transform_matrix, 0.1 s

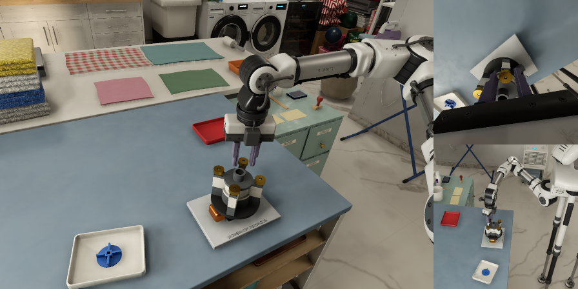R 622 147 141, 0 0 -100, -36 -93 0, 33. Base. Camera 189 476 582, 70 -40 -60, -45 -89 7
matrix: 0.931 -0.365 -0.004 0.622 -0.365 -0.931 0.002 0.147 -0.005 -0.001 -1.000 0.141; gripper: 0.033
base: 0.000 0.000 0.000

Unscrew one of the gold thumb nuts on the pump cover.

matrix: 0.624 -0.782 -0.010 0.622 -0.782 -0.624 -0.001 0.147 -0.006 0.008 -1.000 0.141
